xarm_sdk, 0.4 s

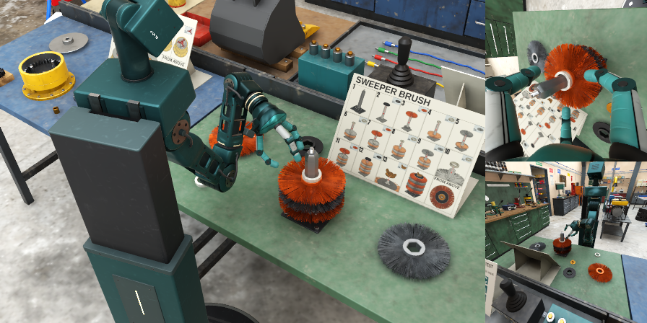R 288 -237 214, -23 -56 -79, 56 59 -58, 89, tips 0 -55 153, 36 21 152, -53 31 153. Base. Camera -794 -607 1217, 68 32 -66, 36 -93 -7
arm.set_servo_cartesian([288.2, -237.1, 213.5, -143.8, 10.2, 144.3])
arm.set_gripper_position(509)
arm.move_thumb(0.0, -54.5, 152.7)
arm.move_index(36.3, 20.9, 152.1)
arm.move_middle(-53.1, 30.6, 152.7)
base.move(0.0, 0.0, 0.0)

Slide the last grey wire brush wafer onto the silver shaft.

arm.set_servo_cartesian([307.9, -271.3, 274.9, -147.6, 2.1, 144.5])
arm.set_gripper_position(405)
arm.move_thumb(0.0, -45.0, 152.7)
arm.move_index(36.5, 20.8, 152.1)
arm.move_middle(-37.1, 21.2, 152.7)
